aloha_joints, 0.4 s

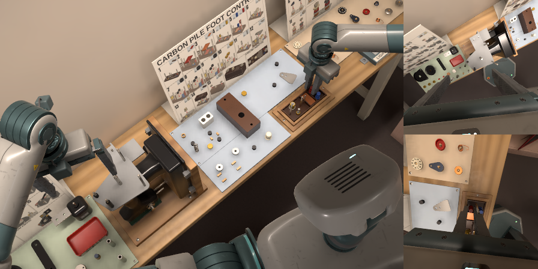R joints 84 47 -93 108 -96 85 -49, 573 -255 34, 0 0 -100, -94 -34 0, 19. L joints 163 73 -123 116 -55 115 -135, 361 451 400, 0 0 -100, 0 -100 0, 128. Torso joints 613. Base. Camera -54 238 1260, 44 -7 -90, -33 -94 -9
[2.845, 1.279, -2.138, 2.030, -0.957, 2.013, -2.349, 1.00, 1.472, 0.829, -1.616, 1.894, -1.672, 1.482, -0.849, 0.14, 0.613, 0.000, 0.000, 0.000]

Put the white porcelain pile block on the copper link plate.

[2.845, 1.279, -2.138, 2.030, -0.958, 2.013, -2.349, 1.00, 1.522, 0.813, -1.587, 1.908, -1.621, 1.530, -0.881, 0.14, 0.613, 0.000, 0.000, 0.000]
